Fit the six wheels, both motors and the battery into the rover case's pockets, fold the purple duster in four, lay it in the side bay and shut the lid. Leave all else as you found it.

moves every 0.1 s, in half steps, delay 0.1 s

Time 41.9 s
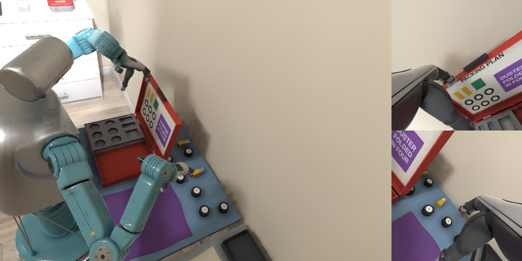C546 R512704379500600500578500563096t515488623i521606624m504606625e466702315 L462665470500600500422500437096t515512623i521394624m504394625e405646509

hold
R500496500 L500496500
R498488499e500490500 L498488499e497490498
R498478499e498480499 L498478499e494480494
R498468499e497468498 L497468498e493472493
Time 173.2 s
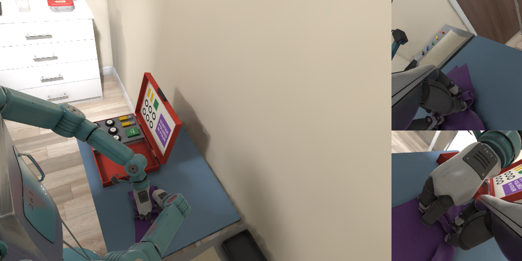C546 R498741370500600500453500588005t516530625i522549625m504552625e482665293 L484741361501600500453500588001t514465626i522449626m504449627e413665407

R501510496t500512497i499494497m500498498 Lt503474491i498514494m501508495
Rt501520494i498489495m501496497 Lt503471489i498516493m501510495
Rt502526491i497485493m501495496 L498506503
L496506502
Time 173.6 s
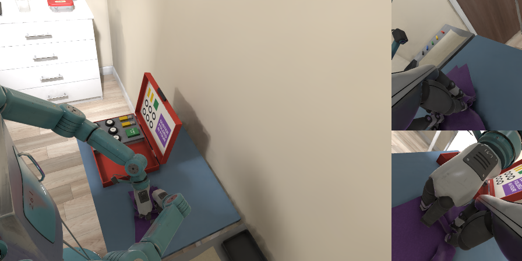C546 R498741370500600500453500588002t516531625i522547624m504549625e482665293 L484741362501600500453500588000t514465626i524452625m505450626e414665407

hold
hold
R499492497 L496490502
R499472497 L498470503
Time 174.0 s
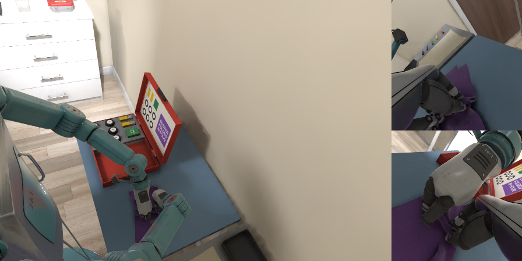C546 R498741369500600500453500588001t516532625i522548625m505549625e482665292 L484741362501600500453500588000t512464626i518451625m505450626e414665407

R501448498 L500446500m500509495
R501430498 L500432500
R501424498 L500424500
R500422500 L502424501
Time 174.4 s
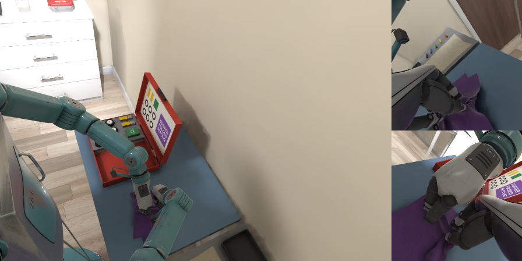C546 R498729369500600500453500588001t516532625i522548625m505549625e486664286 L484729362500600500453500588000t512464626i518451625m505450626e413662413

R500422500 L502424501
R500422500 L500422500
R500424500 L500424500e509466526
R500428500 L503428499
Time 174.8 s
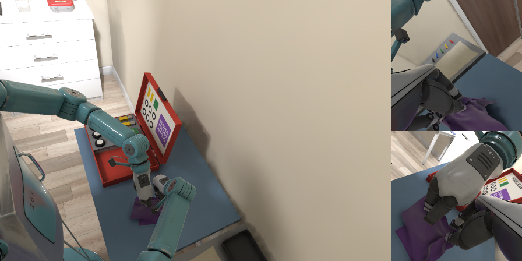C546 R498712369500600500453500588001t516532625i522548625m505549625e490660282 L484712362501600500453500588000t512464626i518451625m505450626e413656419

R500440500 L502442501
R500454500 L502456501
R498476499 L500476500
R500492500 L500492500
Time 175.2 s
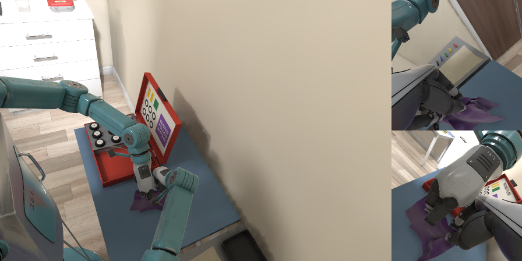C546 R498701369500600500453500588001t516532625i522548625m505549625e494656281 L484700362501600500453500588000t512464626i518451625m505450626e415651422

hold
hold
hold
hold
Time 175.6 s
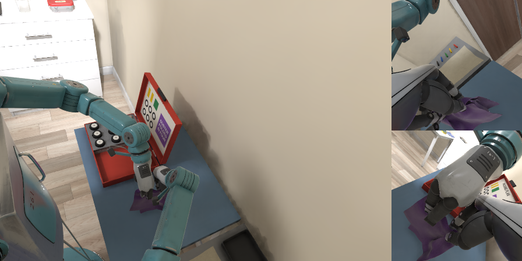C546 R498700369500600500453500588001t516532625i522548625m505549625e494656281 L484700362500600500453500588000t512464626i518451625m505450626e415650423

hold
hold
hold
hold
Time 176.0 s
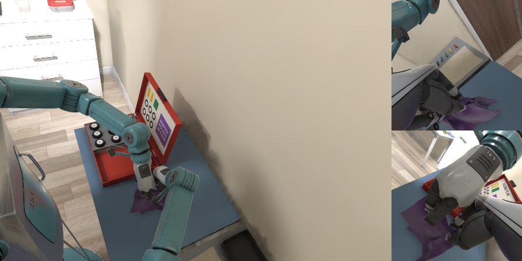C546 R498700369500600500453500588001t516532625i522548625m505549625e494656281 L484700362500600500453500588000t512464626i518451625m505450626e415650423

hold
hold
B500504501
B500515503
